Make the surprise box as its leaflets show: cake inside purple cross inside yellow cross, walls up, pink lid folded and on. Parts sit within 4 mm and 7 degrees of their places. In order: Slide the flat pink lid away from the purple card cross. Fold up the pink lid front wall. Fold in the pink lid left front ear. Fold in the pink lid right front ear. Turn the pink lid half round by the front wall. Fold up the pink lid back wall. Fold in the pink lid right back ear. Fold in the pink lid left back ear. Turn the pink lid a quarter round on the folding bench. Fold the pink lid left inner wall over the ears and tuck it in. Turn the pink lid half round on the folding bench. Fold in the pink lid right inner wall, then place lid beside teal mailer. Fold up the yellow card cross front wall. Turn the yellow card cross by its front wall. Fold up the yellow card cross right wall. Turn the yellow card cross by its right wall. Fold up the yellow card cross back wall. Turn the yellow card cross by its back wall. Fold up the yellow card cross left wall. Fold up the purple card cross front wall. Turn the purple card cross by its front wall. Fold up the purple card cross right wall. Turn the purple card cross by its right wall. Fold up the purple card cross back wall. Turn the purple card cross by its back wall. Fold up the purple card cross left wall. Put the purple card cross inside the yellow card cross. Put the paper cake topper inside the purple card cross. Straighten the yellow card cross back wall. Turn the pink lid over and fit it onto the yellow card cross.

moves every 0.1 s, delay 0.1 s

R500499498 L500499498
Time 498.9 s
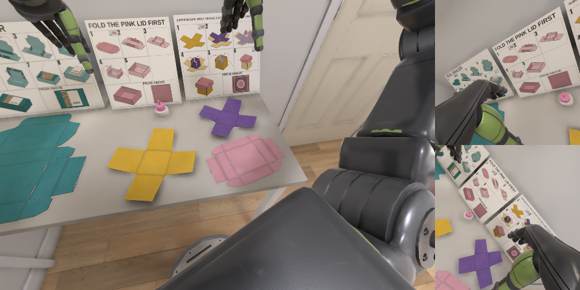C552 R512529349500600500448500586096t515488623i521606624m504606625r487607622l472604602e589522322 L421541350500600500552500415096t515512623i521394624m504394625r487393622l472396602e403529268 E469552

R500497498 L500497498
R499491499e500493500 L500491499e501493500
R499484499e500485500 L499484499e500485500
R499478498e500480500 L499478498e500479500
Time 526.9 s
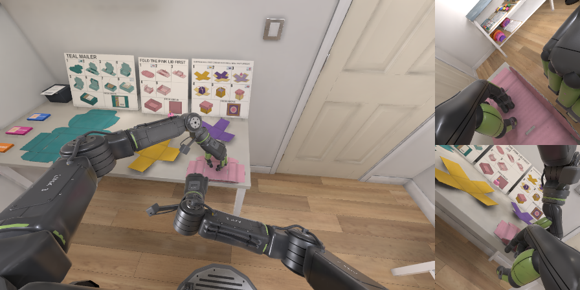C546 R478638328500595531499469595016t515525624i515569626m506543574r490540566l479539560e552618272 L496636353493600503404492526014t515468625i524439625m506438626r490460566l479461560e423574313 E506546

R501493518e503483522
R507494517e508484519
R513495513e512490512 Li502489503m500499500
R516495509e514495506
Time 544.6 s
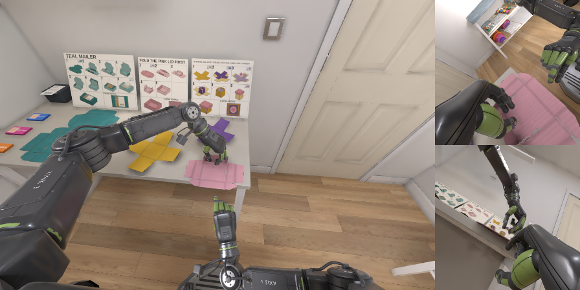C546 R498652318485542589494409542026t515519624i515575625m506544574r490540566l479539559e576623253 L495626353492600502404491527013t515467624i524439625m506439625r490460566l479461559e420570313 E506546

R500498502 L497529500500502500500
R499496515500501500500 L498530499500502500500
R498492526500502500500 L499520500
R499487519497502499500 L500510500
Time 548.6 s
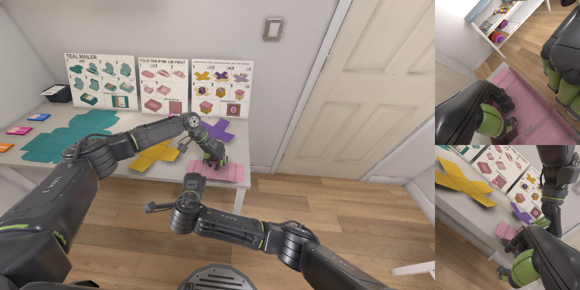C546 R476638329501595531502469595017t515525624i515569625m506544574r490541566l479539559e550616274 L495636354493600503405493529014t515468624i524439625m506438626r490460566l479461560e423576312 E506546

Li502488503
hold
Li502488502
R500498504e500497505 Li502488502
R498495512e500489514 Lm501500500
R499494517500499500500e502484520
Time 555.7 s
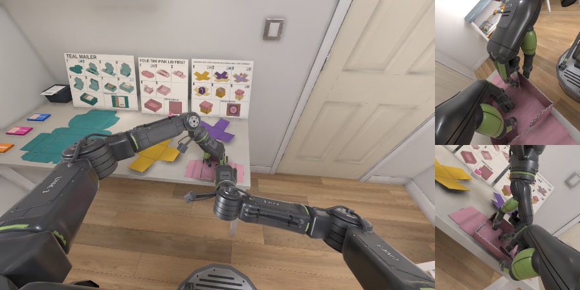C546 R502635335500595531501469595003t516538624i515568625m507544574r490540566l478539559e577606281 L495636354493600502405493529014t515468624i524439625m507439625r490460566l479461560e423576312 E506546

Rt500503500
Rt500503500
Rt500502499i500496499
Rt501508497i501490498m500500498r500500498l501500499
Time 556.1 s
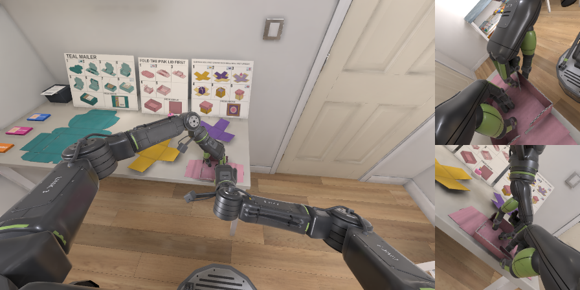C546 R502635335500595531501469595000t515541624i515568625m507544574r490540566l478539559e577606281 L495636354493600502405493529014t515468624i524439625m507439625r490460566l479461560e423576312 E506546

Rt501513494i502484495m500500497r500500497l501500497
Rt502514494i503486496m500500497
Ri502489497m500500497r500500497
Rm500500497r500500497l501500498
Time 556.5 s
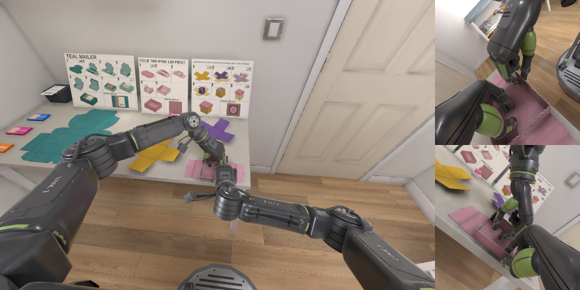C546 R502636335500595531501469595000t516545622i516561624m507544571r490540563l479540557e577606281 L495636354493600502405493529014t515468624i524439625m507439625r490460566l479461560e423576312 E506546

Rt500506498i500495498m500500499r500500499l500500499
Rt499500500i500500499m500500502r500500502l500500501
Rt500498500i500502500m500500502r500500502
Rt500496500i500504500
hold
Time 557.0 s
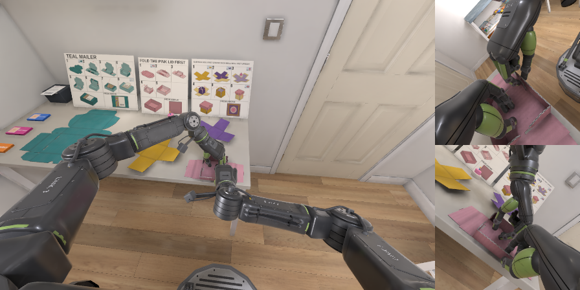C546 R502635335500595531501469595000t515543623i516562624m507544571r490540563l479540557e577606281 L495636354493600502405493529014t515468624i524439625m507439625r490460566l479461560e423576312 E506546

hold
hold
hold
R506498499t500489501i500505501m500500501r500500501l500500501
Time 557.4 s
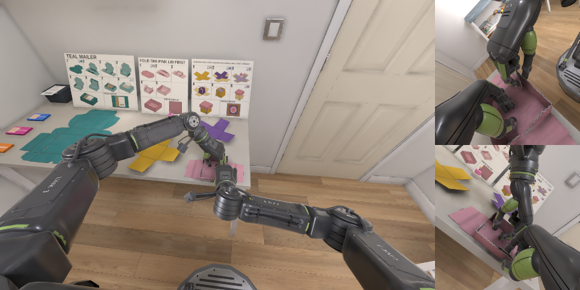C546 R502635335500595531501469595000t515540623i516565624m507544571r490540563l479540557e577606281 L495636354493600502405493529014t515468624i524439625m507439625r490460566l479461560e423576312 E506546

R515497499t500487501i500507501m500500502r500500502l500500502
R522498496t499487501i499507501 L500495498
R524500492m499500502e524496492 L500473498e494484503
R517505482i499500500r500500501e518500490 L500463498501491500500t500512500i500482499m500488500e486479501
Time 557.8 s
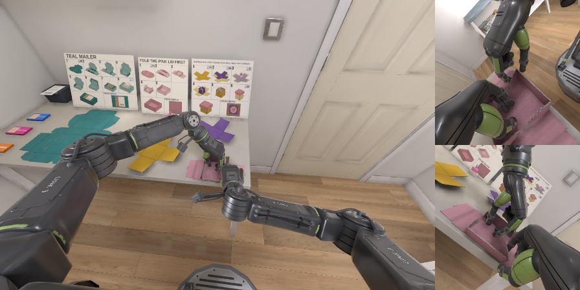C546 R509635334500595531501469595016t515528624i515572625m507544573r490540565l478539559e582606279 L495635353492600502405492529019t515468624i525429628m507439625r490460566l479461560e422575312 E506546

R503512469t500498500i500496500l501500501e506508486 L498474497501476500500t500524500i498484497m500476500
R504511465504498500500 L497489495501465499500i498489497
R520502473513493501500 L496494497502462498500i499497499
R534495480519490502500 L498494497501461498500
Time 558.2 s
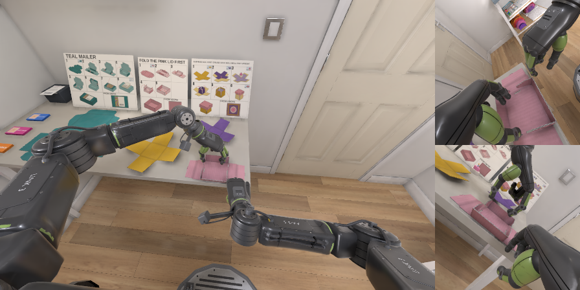C546 R513639322499593536499464593017t515525624i515570625m506544574r490540566l479539560e588608272 L494625352492600501401493492059t515489625i524413625m507417625r490460566l479461560e414568310 E506546

R539492481521489502500e554479463 L500494497501461498500
R530494485516491502500 L500495497501461498500
R513497492507495501500 L498495497501461498500
L496494498501460498500
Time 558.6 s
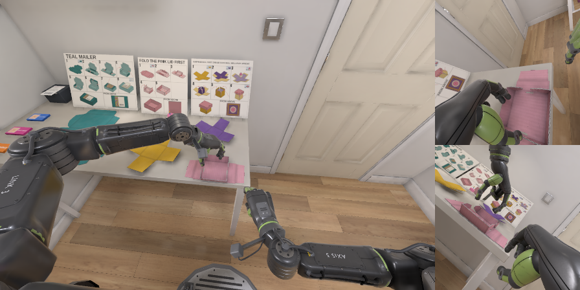C546 R526636317490581557488442580017t515525624i515569625m506544574r490540566l479539560e608601258 L493623351495600499421496439062t515492624i524414626m507415625r490460566l479461560e406566308 E506546

R499499501 L496494499501460498500
L497495498502461498500
L498494497502461498500
L499495497501470498500
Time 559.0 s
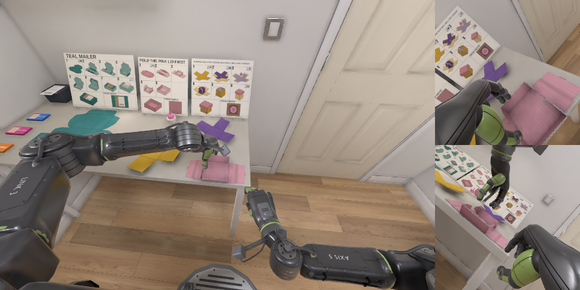C546 R526636317490581558487442580017t515525624i515569625m506544574r490540566l479539560e610600257 L492621350499600500468499405062t515492624i524414626m507415625r490460566l479461560e408569308 E506546

L500498498500485499500e510499505
hold
hold
L499499499500500501500
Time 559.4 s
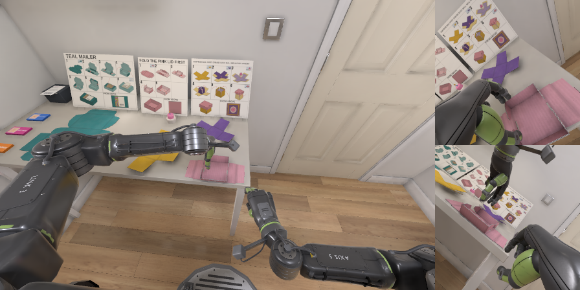C546 R526636317490581558487442580017t515525624i515569625m506544574r490540566l479539560e609600257 L492620350501600500489500401062t515492624i524414626m507415625r490460566l479461560e412570310 E506546

hold
hold
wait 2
R498499499
hold
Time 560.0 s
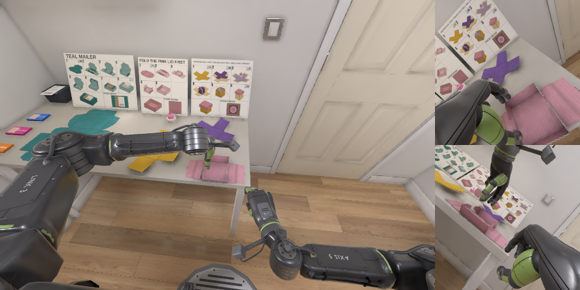C546 R526636317490581558487442580017t515525624i515569625m506544574r490540566l479539560e609600257 L491620350500600500489500401062t515492624i524414626m507415625r490460566l479461560e413570310 E506546

hold
hold
Lt500502500i500498499m500499500
Lt500512500i500486497m499492499r499500506l500501501
Lt497527495i499473492m499480496r498491529l501502514
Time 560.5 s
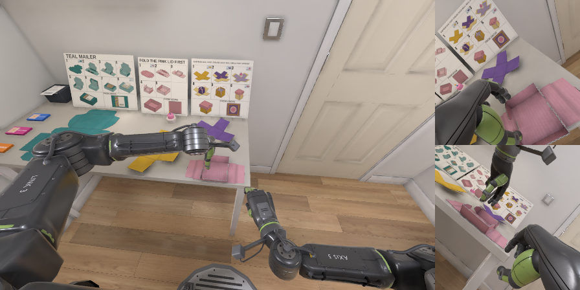C546 R526636317490581558487442580017t515525624i515569625m506544574r490540566l479539560e609600257 L491620350500600500489500401064t515493624i524413625m507414625r490460566l479461560e413570310 E506546

Lt498535488i498464486m498469491r495457547l497480540
Lt501531484i498470485m498465485r498425536l492438539
Lt501520486i498482489r499425511l489416509
Lt501509492m499486492l494437488
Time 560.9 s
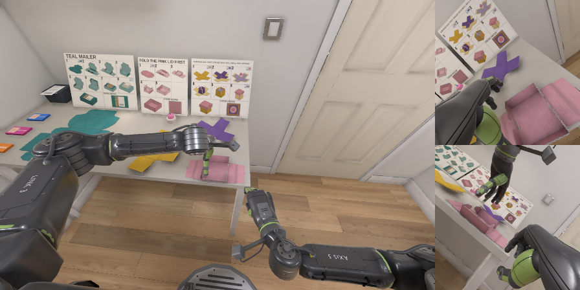C546 R526636317490581558487442580017t515525624i515569625m506544574r490540566l479539560e609600257 L491620350500600500489500401096t515531612i522375610m504378614r486406616l473424606e413570310 E506546

Lt500503496l499472483
Lm500498498r500489495l501492492
L501512498t500496504i500505504m500505504r500498501l501500499
L504534498500501500500r500500502l501501501
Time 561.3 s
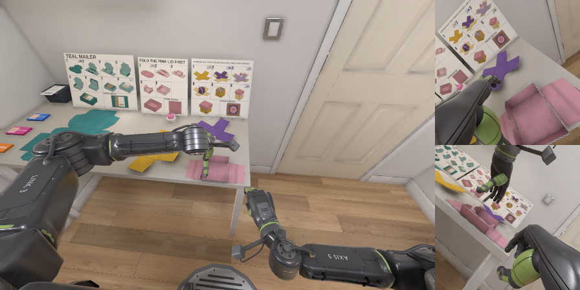C546 R526636317490581558487442580017t515525624i515569625m506544574r490540566l479539560e609600257 L491621350500600500489500401096t515536606i521371607m504370608r487372606l470377586e413570310 E506546

R500499499 L504544498
L502539498t500495503i500503502m500501500
L500525499t500498501i500504503m500504503r500504504l501502503
Lt500496503i500504504m500505504r500505504l501503504
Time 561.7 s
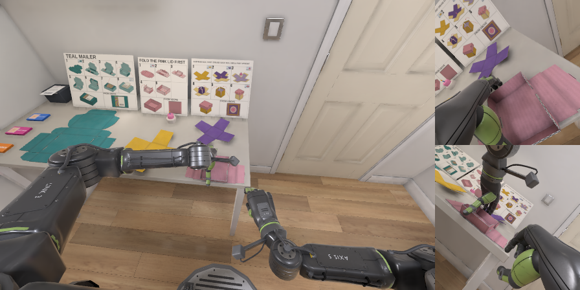C546 R526636317490581558487442580017t515525624i515569625m506544574r490540566l479539560e609600257 L493638350500600500488500401096t515532611i521376612m504375612r487375609l471379588e415578308 E506546

L499500499t500498502i500499499r500506504l501504504
Lt500500499m500505503r500505503l501505505
L499498500m500505503r500505504l500504504
L500497499m500504503r500504503l500504504
